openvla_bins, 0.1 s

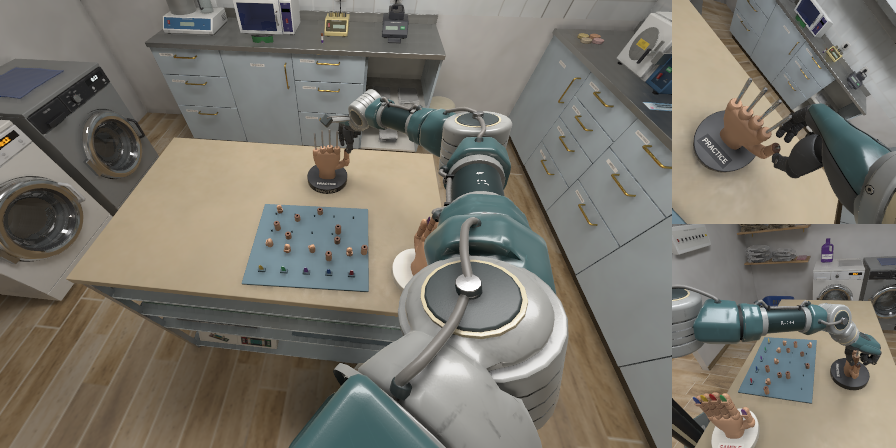R 36 -259 892, 0 56 83, -26 -80 54, 25, tips 15 27 124, 24 67 126, 6 67 125, -10 40 63, -21 39 59. Base. Camera 717, 0 -60 -80

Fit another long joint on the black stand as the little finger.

127 122 113 128 128 128 66 128 128 128 128 128 128 128 128 128 128 128 128 128 128 128 128 128 128
